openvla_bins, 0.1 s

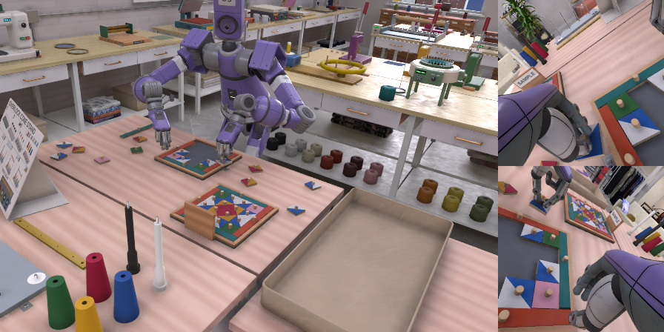R -344 -86 1647, -11 89 45, 47 44 -76, 23, tips 15 28 125, 24 66 125, 7 65 125, -10 41 65. L -96 -36 1589, -6 89 46, 52 -37 77, 6, tips 15 -35 124, 24 -55 126, 6 -56 126, -10 -40 65. Base. Camera 777, 7 -88 -46

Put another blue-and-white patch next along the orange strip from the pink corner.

112 125 130 127 142 135 61 128 128 128 128 128 128 128 128 128 128 128 128 123 127 129 126 139 133 12 128 128 128 128 128 128 128 128 127 128 128 128 128 128 128
